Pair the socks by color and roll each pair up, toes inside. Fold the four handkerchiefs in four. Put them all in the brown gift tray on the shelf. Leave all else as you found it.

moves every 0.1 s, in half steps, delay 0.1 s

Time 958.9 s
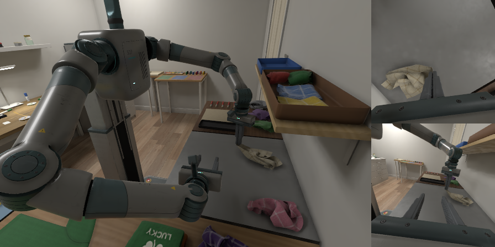C527 R516611386529526592596500470056e420557315 L564637448501600499428501569002e551543528

L452430505500490502500
L456426503500488502500
L460424501500486502500
L460424503502486500500
L460424501502486500500
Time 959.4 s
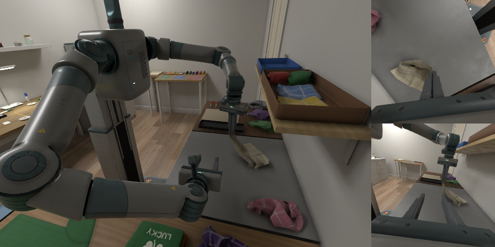C527 R516611386529526592596500470056e420557315 L553619449500600499421501562002e553533533

L460422501500484500500
L462422501500484502500
L466422500500484502500e504456496
L468422498500484502500e503454492
L470420496500484500500e503452490
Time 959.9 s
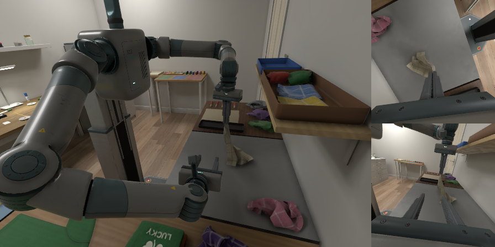C527 R516610386529526592596500470056e420556315 L545602448500600499414500552002e554524533

L470420494500482500500e503452488
Re506498498 L471418492500482500500
L473418492500482502500
L473418492500482502500
L473420490500480500500
